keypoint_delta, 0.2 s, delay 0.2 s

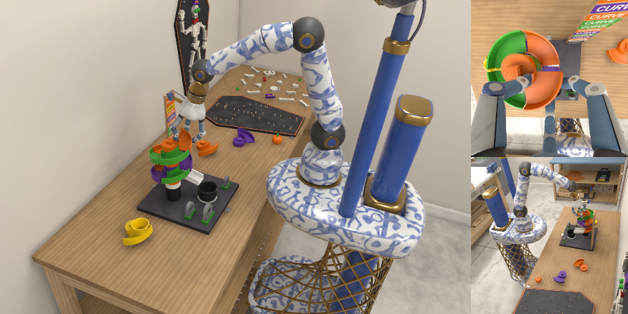R -137 730 1102, -24 97 3, 80 18 57, 42, tips 0 -36 147, 21 12 145, -23 14 145. Base. Camera 999, 3 59 80, 100 -5 0

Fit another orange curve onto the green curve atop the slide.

R500503500511504509488498491t500526489i490485493m513481490 B500500500
